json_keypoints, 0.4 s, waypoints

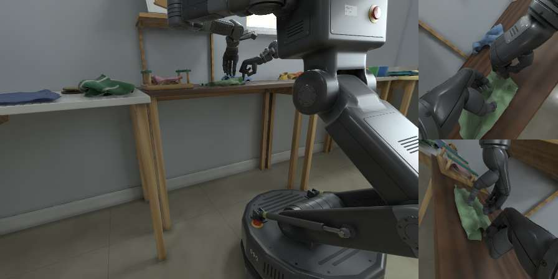R 545 -40 816, 24 29 -93, 59 71 38, 0, tips 21 44 80, 17 47 124, 6 44 74, -10 40 66, -22 39 60. L 537 34 842, 0 0 -100, -93 37 0, 37, tips 15 -21 124, 21 -73 125, 4 -73 125, -13 -74 122, -28 -75 110. Base. Camera -452 625 848, 87 -38 -32, -41 -91 -3
{"right": {"points": [517.0, -75.1, 927.6, 539.5, -47.3, 812.6, 551.3, -33.0, 820.1], "thumb": [21.3, 44.1, 80.2], "index": [17.5, 46.9, 124.2], "middle": [5.9, 43.6, 74.4], "ring": [-10.1, 39.8, 66.0], "little": [-22.5, 38.6, 59.7]}, "left": {"points": [537.2, 33.2, 962.5, 510.6, 44.3, 842.6, 563.4, 23.2, 842.4], "thumb": [14.6, -21.1, 124.3], "index": [20.9, -73.0, 125.4], "middle": [3.8, -73.0, 125.5], "ring": [-12.6, -73.6, 121.8], "little": [-27.5, -74.9, 109.6]}, "base": [0.0, 0.0, 0.000]}

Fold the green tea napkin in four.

{"right": {"points": [516.5, -70.7, 914.0, 539.0, -42.9, 799.0, 550.8, -28.7, 806.5], "index": [17.2, 47.9, 125.5], "middle": [6.0, 43.6, 74.2], "ring": [-10.2, 39.8, 65.9], "little": [-22.2, 38.4, 60.3]}, "left": {"points": [537.3, 33.2, 962.5, 510.6, 44.4, 842.6, 563.6, 23.1, 842.4], "thumb": [14.8, -20.9, 124.4], "index": [20.9, -73.1, 125.4], "middle": [3.8, -73.1, 125.5], "ring": [-12.5, -73.2, 121.7], "little": [-27.5, -75.1, 109.6]}, "base": [0.1, 0.1, 0.000]}
